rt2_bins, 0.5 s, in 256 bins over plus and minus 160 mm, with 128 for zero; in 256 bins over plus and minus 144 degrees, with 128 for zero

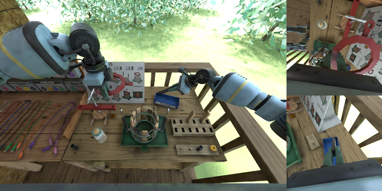R 669 -176 134, 36 56 -75, 92 -33 20, 9. L 502 155 274, 0 -1 -100, 100 0 0, 17. Base. Head 0 48. Camera 208 0 589, 67 0 -75, 0 -100 0

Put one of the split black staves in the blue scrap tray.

0 128 133 113 128 128 129 237 128 128 128 128 128 128 254 128 128 128 128 128
